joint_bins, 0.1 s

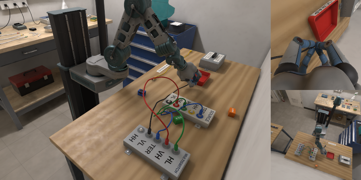R joints -2 -13 16 132 -32 -2 4, 574 280 56, 33 63 -70, 84 15 52, 6, tips 0 -17 154, 8 0 157, 0 8 157, -17 0 156. Torso joints 583. Base. Camera 817 -604 583, -49 64 -58, 78 62 2

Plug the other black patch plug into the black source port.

121 126 112 118 148 162 130 0 128 126 130 130 128 131 128 130 131 126 128 131 128 128 128 128
